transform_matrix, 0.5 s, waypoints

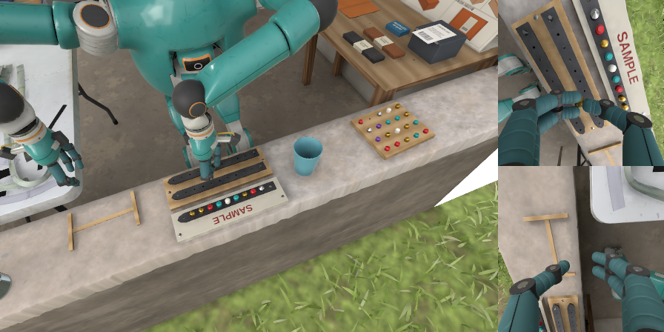R 381 -398 123, -1 1 -100, -100 0 1, 33, tips 0 -25 145, 12 24 146, -12 24 147. L 476 -73 89, 0 1 -100, 90 -45 -1, 2, tips 0 11 130, 12 -8 131, -12 -9 131. Base. Camera 901 -101 679, -55 16 -82, 36 93 -5
right matrix: -0.003 -1.000 -0.007 0.381 -1.000 0.003 0.012 -0.398 -0.012 0.007 -1.000 0.123; gripper: 0.033; thumb: 0.000 -0.025 0.145; index: 0.012 0.024 0.146; middle: -0.012 0.024 0.147
left matrix: 0.446 0.895 -0.003 0.476 0.895 -0.446 0.013 -0.073 0.010 -0.009 -1.000 0.089; gripper: 0.002; thumb: 0.000 0.011 0.130; index: 0.012 -0.008 0.131; middle: -0.012 -0.009 0.131
base: 0.000 0.000 0.000

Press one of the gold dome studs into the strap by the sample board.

right matrix: -0.003 -1.000 -0.006 0.381 -1.000 0.003 0.013 -0.398 -0.013 0.007 -1.000 0.122; gripper: 0.034; thumb: 0.000 -0.027 0.145
left matrix: 0.447 0.895 0.001 0.482 0.895 -0.447 0.008 -0.148 0.007 -0.002 -1.000 0.064; gripper: 0.000; thumb: 0.000 0.009 0.128; index: 0.012 -0.006 0.130; middle: -0.012 -0.006 0.130
